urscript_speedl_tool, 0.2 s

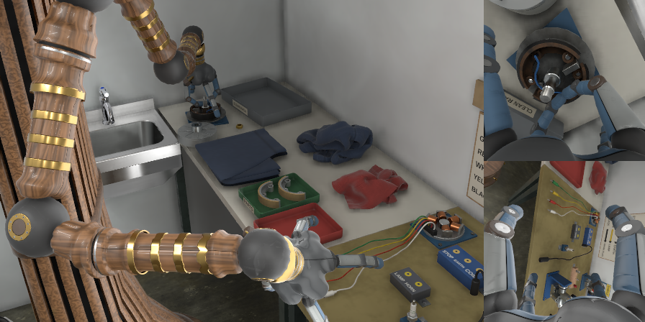R 116 757 884, 40 68 61, 91 -37 -19, 195, tips 0 -110 179, 109 0 179, 0 109 179, -109 0 179. L -198 923 2118, 7 100 1, -91 6 -41, 0, tips 0 7 161, 143 0 160, 0 -9 162, -143 0 160. Base. Camera 962, -3 49 87, 100 5 0

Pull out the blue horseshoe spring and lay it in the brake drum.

speedl(in_tool([0.002, 0.000, 0.001, 0.00, 0.00, 0.00]), a=5) # right
rq_move(0) # right
set_thumb([0.000, 0.000, 0.000]) # right
set_index([0.000, 0.000, 0.000]) # right
set_middle([0.000, 0.000, 0.000]) # right
set_ring([0.000, 0.000, 0.000]) # right
speedl(in_tool([0.000, 0.000, 0.000, 0.00, 0.00, 0.00]), a=5) # left
rq_move(255) # left
set_thumb([0.000, -0.006, -0.003]) # left
set_index([-0.021, 0.000, 0.013]) # left
set_middle([0.000, 0.003, -0.001]) # left
set_ring([0.022, 0.000, 0.014]) # left
set_base([0.000, 0.000, 0.00])
